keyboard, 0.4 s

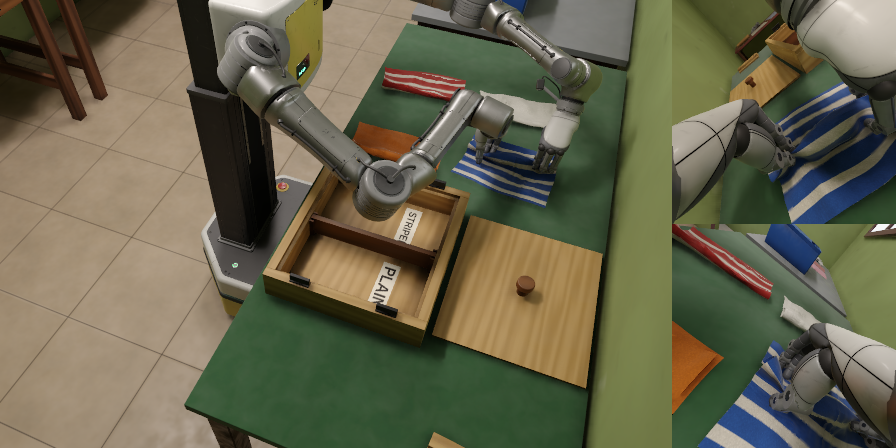R 401 1047 1114, 1 100 2, 43 -2 90, 32, tips 13 17 134, 25 69 135, 7 62 136, -11 58 132. L 533 1027 1038, -1 100 -1, 43 2 90, 0, tips 17 -40 136, 26 -52 135, 6 -52 136, -11 -52 131. Base. Camera 1064, 1 77 63, 100 -1 0

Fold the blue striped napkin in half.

R> x23 thumb 3 18 -2 index -1 -8 -2 middle 0 -1 -1 ring 0 3 0
